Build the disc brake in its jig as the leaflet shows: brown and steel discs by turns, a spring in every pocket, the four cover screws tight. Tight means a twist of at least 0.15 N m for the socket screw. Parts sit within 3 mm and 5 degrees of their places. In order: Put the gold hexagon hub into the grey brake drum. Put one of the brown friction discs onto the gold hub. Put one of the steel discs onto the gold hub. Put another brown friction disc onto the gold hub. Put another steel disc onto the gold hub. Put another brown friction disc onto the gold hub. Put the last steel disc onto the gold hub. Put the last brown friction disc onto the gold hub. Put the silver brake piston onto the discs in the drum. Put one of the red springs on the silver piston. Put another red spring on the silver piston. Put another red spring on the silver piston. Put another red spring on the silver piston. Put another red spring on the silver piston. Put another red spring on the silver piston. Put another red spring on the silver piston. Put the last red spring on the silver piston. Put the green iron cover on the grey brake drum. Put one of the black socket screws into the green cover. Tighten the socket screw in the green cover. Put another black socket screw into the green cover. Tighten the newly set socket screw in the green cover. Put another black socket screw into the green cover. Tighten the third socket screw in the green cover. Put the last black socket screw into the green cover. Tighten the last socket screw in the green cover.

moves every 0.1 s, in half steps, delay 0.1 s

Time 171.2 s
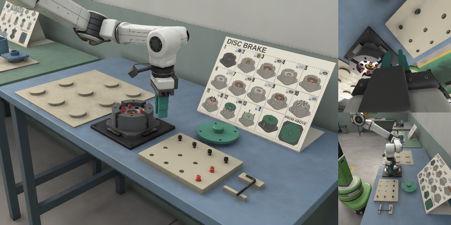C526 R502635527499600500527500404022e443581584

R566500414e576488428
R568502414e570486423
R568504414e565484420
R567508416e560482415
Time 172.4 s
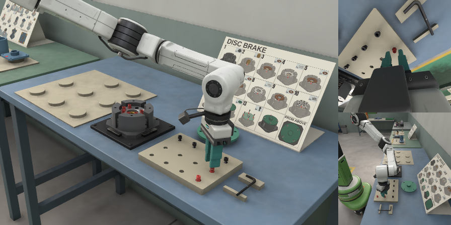C526 R536650482499600500527501404022e474575534

R502510502
hold
R500502500
hold
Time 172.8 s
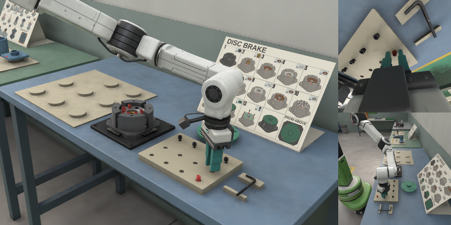C526 R536652482500600500527500404022e474576534

hold
hold
hold
R498500500500500500478
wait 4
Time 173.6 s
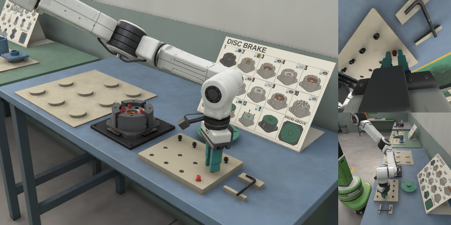C526 R536652482500600500527500404016e474577534

hold
R500496500
R500478502
R499456504
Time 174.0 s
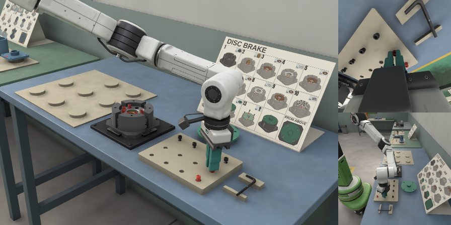C526 R536652482500600500527500404010e474577534

R489432514
R478418531e497478562
R462426552e486486583
R449444570e470498592
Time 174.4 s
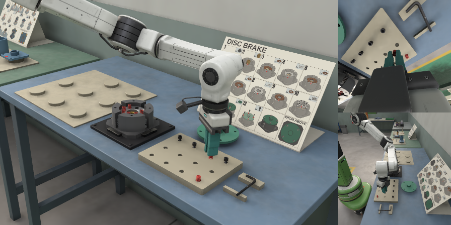C526 R534639485500600500527500404010e474573542

R439462581e457510596
R436476586e449512593
R436488588e442516587
R436494588e435516582
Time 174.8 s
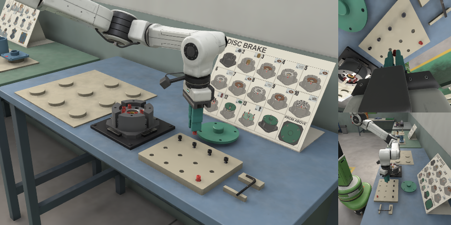C526 R522630501501600500527500404010e465575562

R434498588e429516579
R434500588e424514576
R434502588e421512571
R435500590e415508566
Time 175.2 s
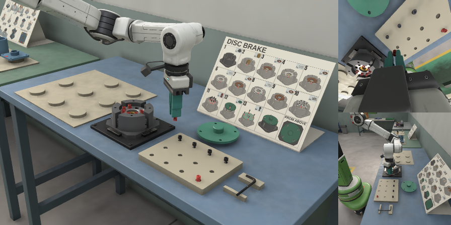C526 R509629520501600500527500404010e451578579

R435500590e412504562
R434502588e409502557
R434504588e406500552
R436504588e405496546
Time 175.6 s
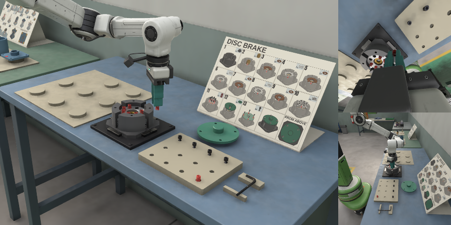C526 R495630539500600500527500404010e432579592

R438506585e404494540
R442510577e411494531
R460518554
R481522527
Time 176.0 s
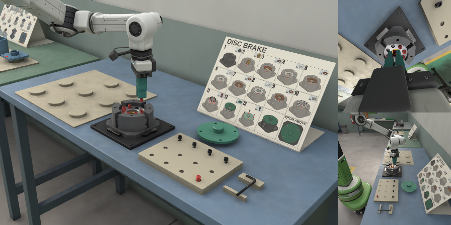C526 R482631557500600500527500404010e412578601

R492516509
R497506504
hold
hold
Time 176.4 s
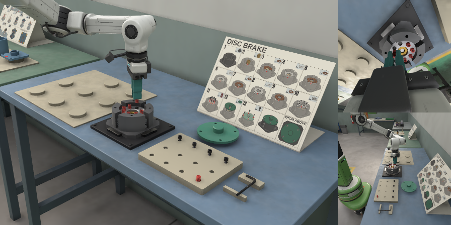C526 R479634560500600500527500404010e407579601

R500500500
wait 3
R500510498
R498518498
R498522500
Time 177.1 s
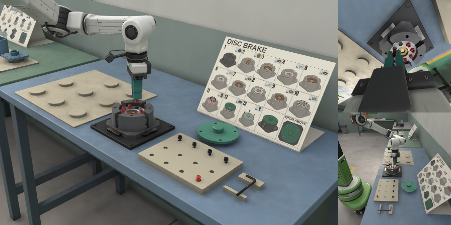C526 R479635560500600500527500404010e407579601

R498518500
R500514500
R500512500
hold
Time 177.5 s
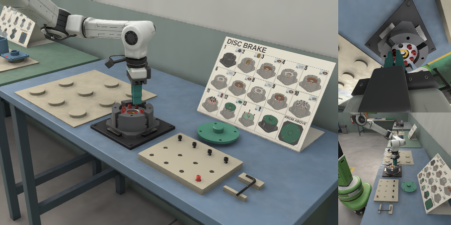C526 R479639560500600500527500404010e406581600

hold
hold
R500500500500500500515
R500500500500500500512
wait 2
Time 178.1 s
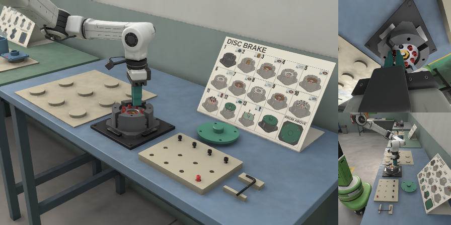C526 R479640560500600500527500404010e406582600

hold
hold
R500496498
R506486487
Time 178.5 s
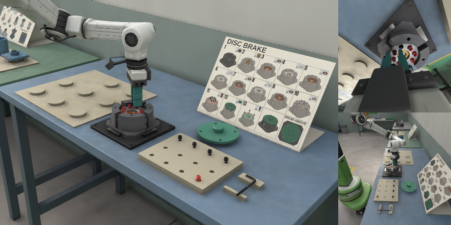C526 R479640560500600500527500404022e406582600

R515476470
R530476442
R543482418e580504473
R551488405e592506463
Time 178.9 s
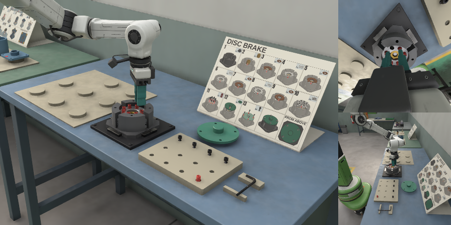C526 R483636551500600500527500404022e413582598

R552494401e593508455
R552496399e590508449
R552498401e587506442
R552498401e584504438
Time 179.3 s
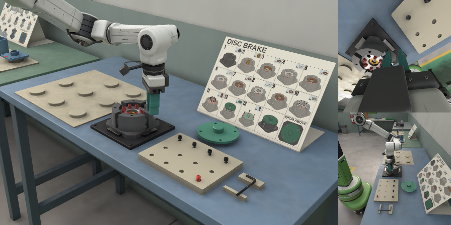C526 R495635531499600500527500404022e433583589

R550500401e580500435
R550500401e575496430
R552500401e572492425
R552500401e569490421
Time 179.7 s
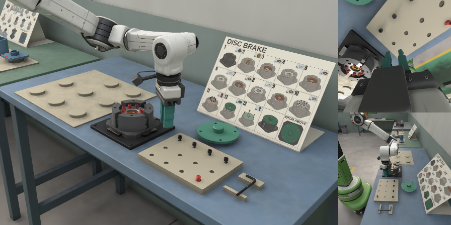C526 R505635510499600500527501404022e450583575

R552502401e563488418
R551508403e558486415
R553514404e552484412
R551526407e543488408
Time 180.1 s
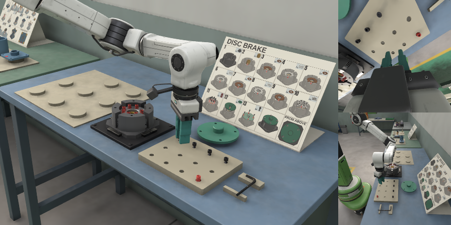C526 R516636489499600500527501404022e465580556

R546538413e532492408
R536552435e517500424
R525560462e505508446
R513550484
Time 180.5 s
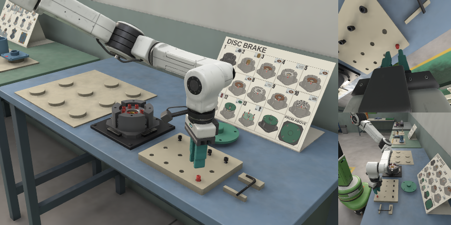C526 R525645473499600500527501404022e472578537

R505532495
R500516500
R500510502
hold
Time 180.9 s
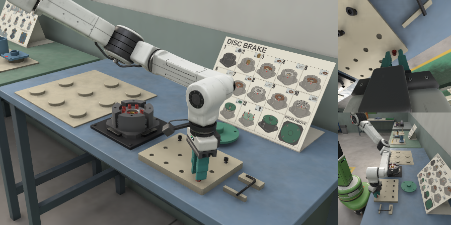C526 R526652471500600500527500404022e472580532

hold
R500500500
hold
hold
hold
R500500500500500500478
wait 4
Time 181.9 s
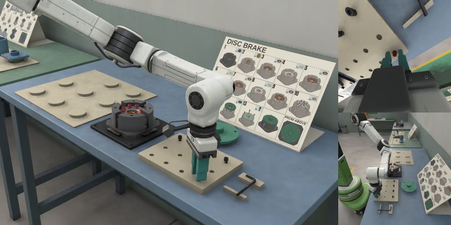C526 R526652471500600500527500404022e472581532

hold
hold
hold
R500488502
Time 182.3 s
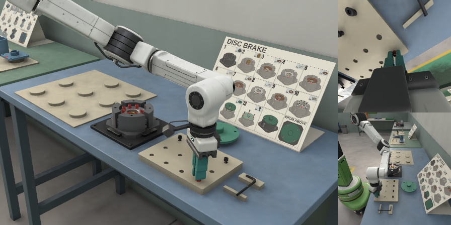C526 R526652471500600500527500404010e472581532

R500470502
R497446508
R488424522
R478422545e497482564
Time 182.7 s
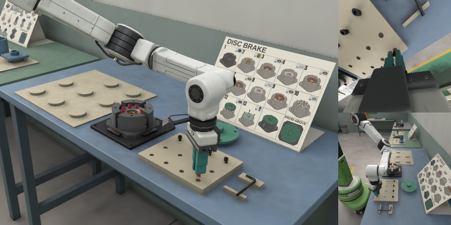C526 R526646472500600500527500404010e472579535

R466434565e484490580
R459452582e470500588
R454468589e460508588
R451482593e452512587
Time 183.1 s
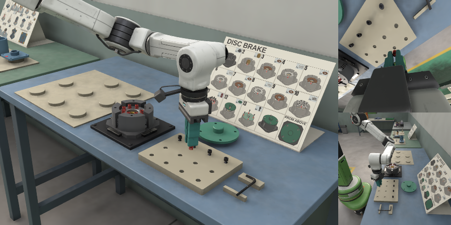C526 R519632485501600500527500404010e469577551

R451490595e444514586
R451496597e439514583
R451498597e434512578
R451500597e428510573
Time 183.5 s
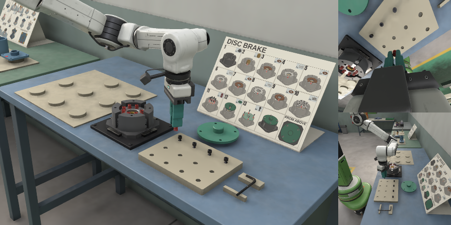C526 R509629505501600500527500404010e457580569

R451500597e425506570
R453502595e424504566
R453502595e420502561
R451502595e417498557
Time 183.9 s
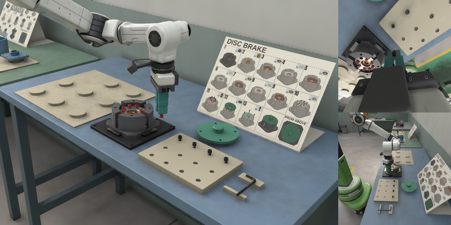C526 R499629525500600500527500404010e441582584

R451502595e413494554
R453504593e415494546
R456508592e416494540
R463514573e432496527
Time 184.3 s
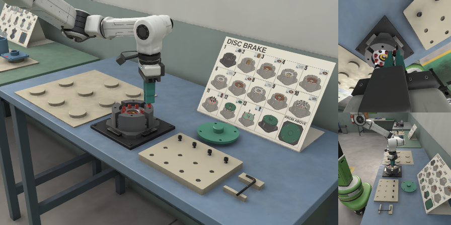C526 R489630545500600500527500404010e423581595

R478520543e457502513
R491520517e481504503
R497512506
R500504502
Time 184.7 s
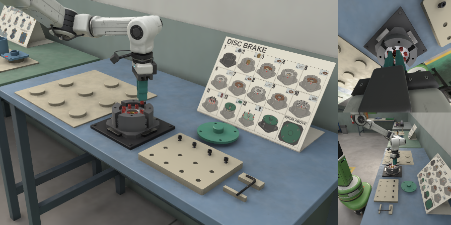C526 R484634556500600500527500404010e413581598

hold
hold
hold
R500508498
R500518498
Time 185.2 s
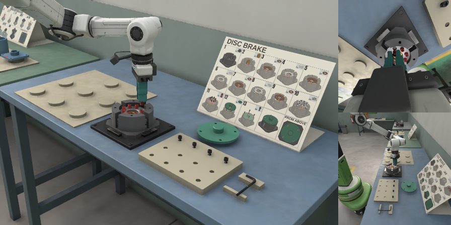C526 R483635556500600500527500404010e413581598

R500522498
R500520500
R500514500
R500510500
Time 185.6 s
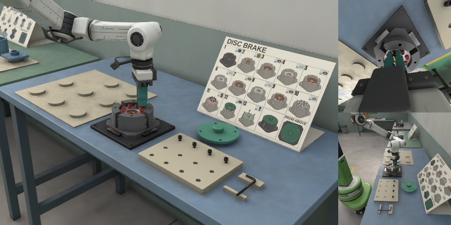C526 R484639556500600500527500404010e412583597

hold
hold
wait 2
R500500500500500500515
R500500500500500500512
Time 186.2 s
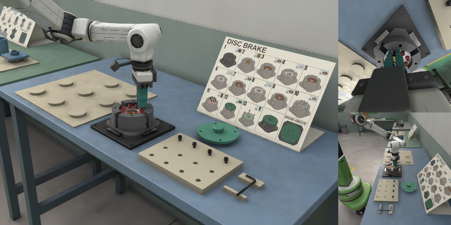C526 R483640556500600500527500404010e412584597

hold
hold
hold
hold
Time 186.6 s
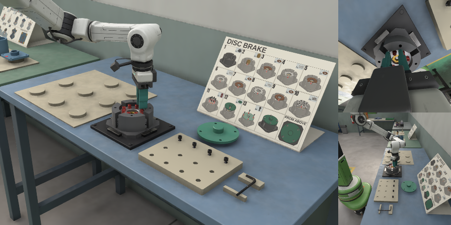C526 R484640556500600500527500404022e412584597

R500490498
R500472498
R500460500
R498460502
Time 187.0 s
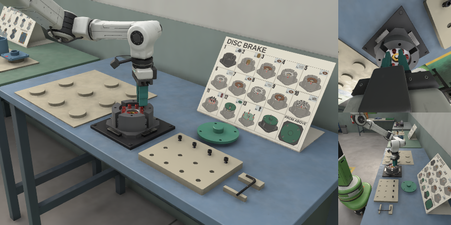C526 R484636556500600500527500404022e412583597

R500470500
R500484500
R500494500
hold
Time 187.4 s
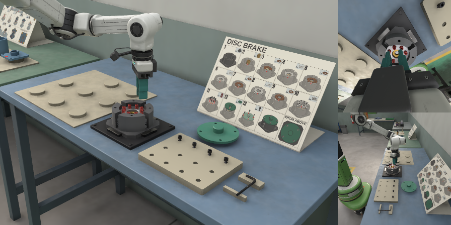C526 R484631556500600500527500404022e413581599

hold
R519496495500500500532
R541494489
R568494483e565486487
R587494479e583482478
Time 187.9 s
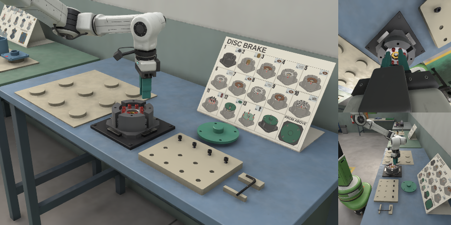C526 R488631555499600500527500404022e418580598

R598496476e591482469
R600498475e588482463
R602498475e586478458
R604500474e586476452
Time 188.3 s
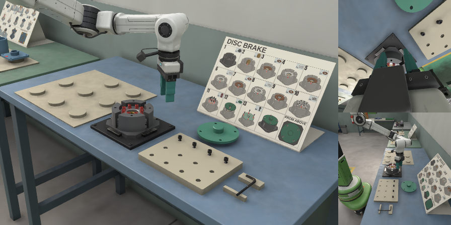C526 R507630550499600500527500404053e436576592

R602504475e583478445
R602510475e577476440
R599520477e575478432
R596530476e570482423
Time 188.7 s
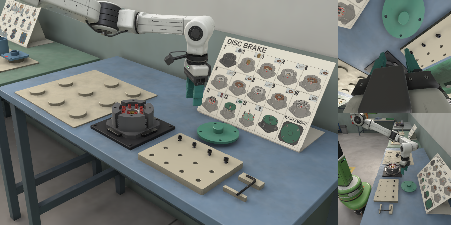C526 R529631545499600500527500404054e455571580

R580548482e558492423
R559564486e545500427
R534558494
R513540498
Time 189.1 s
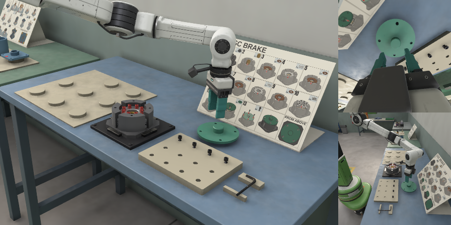C526 R546640541499600500527500404054e468568563

R502522500
R500512500
hold
R500502500
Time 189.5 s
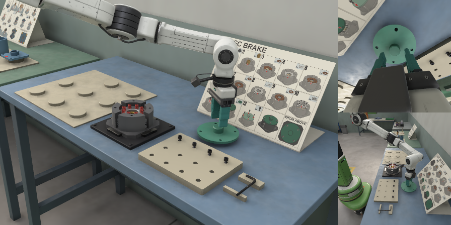C526 R548646541499600500527500404054e469570559

hold
hold
hold
R500516500
R500530500
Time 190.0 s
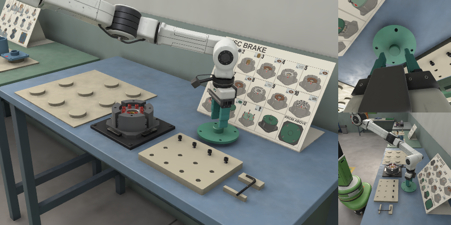C526 R548647541500600500527500404054e469570559

R498534500
R500526502
R500516500
R500508500
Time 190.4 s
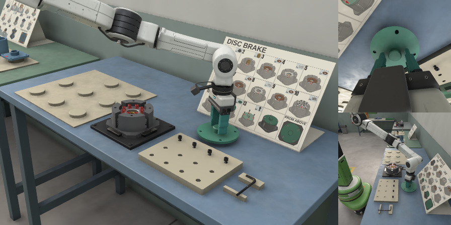C526 R548653541499600500527500404054e470572556

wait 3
R500498500500500500460
R500498500500500500460
R500498500500500500460
hold
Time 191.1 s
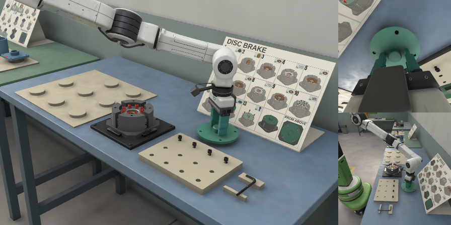C526 R548654541500600500527500404054e470572556

R500500500500500500460
R500500500500500500464
hold
hold
R498490500
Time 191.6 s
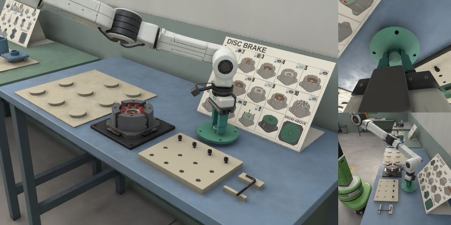C526 R548654541500600500527500404035e470572556

R498470500
R487440502
R471414505
R445410511e455490585
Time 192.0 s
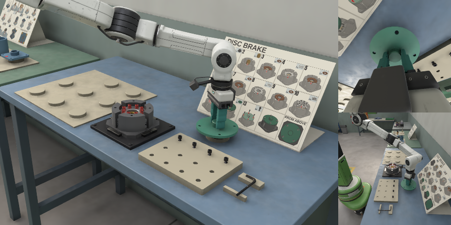C526 R546647541500600500527501404035e468572560

R425424513498500500500e442498589
R408446514e431510581
R400462515e424518572
R396474516e420520563
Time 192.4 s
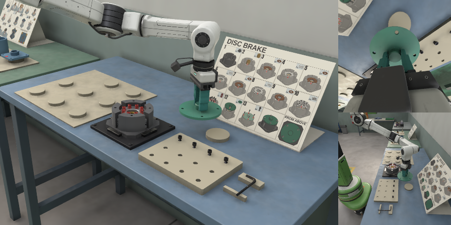C526 R529634544500600500527500404035e456572577

R394484516e417522557
R394490516e416522550
R394494516e413522544
R393494518e410520539
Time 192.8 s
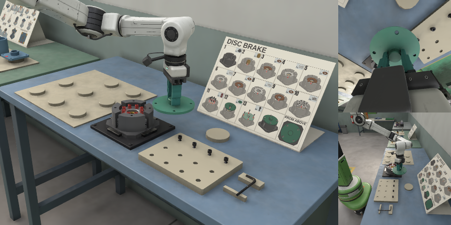C526 R507632548500600500527500404035e439577589

R394496516e407518534
R396498516e406516528
R400502517e406512524
R419508512e422510515
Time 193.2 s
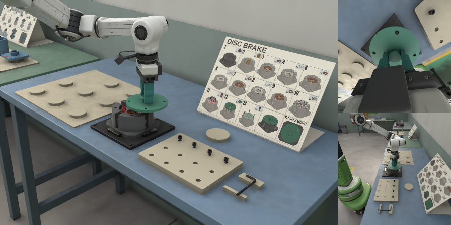C526 R485633551500600500527500404035e419581597

R450514506e450510506
R480514500e478506500
R494506501e492502501
R498498500e498500502
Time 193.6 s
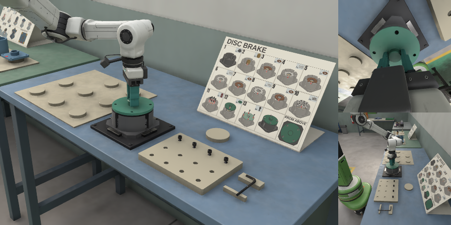C526 R476636553500600500527500404035e407584598

Re500500502
hold
hold
R500496500
R500498500
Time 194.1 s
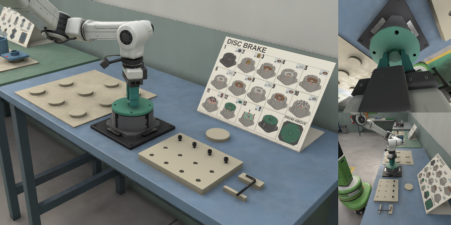C526 R476637553500600500527500404035e407584598

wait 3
R498500500500500500514
R498500500500500500511
hold
hold
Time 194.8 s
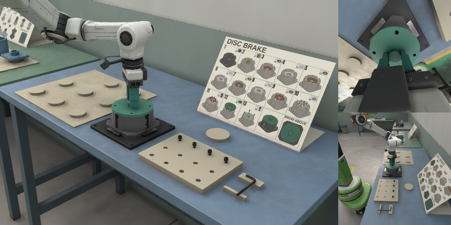C526 R476638553500600500527500404035e407584598

hold
hold
R502490498
R502470498
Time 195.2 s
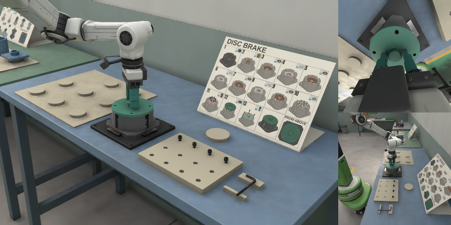C526 R476637553500600500527500404046e407584598

R519460487500488500500e532486504
R549466466500468500500e572476496
R574478448500454500500e597486478
R583488441500448500500e600500463
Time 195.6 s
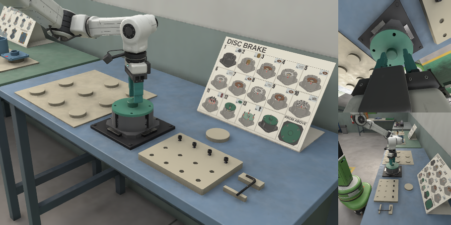C526 R481631550500600500537500407046e414581598

R584496440500444500500e600492461
R586502440500444500500e595490456
R585512442500446498500e583502443
R581528443500448498500e570514435
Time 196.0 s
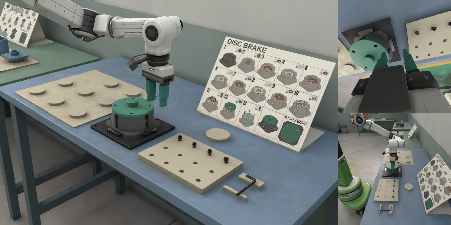C526 R499630537499600500571500429046e436579590

R569548451500454498500e553520438
R551570464500466498500
R532570479500480498500
R514552490
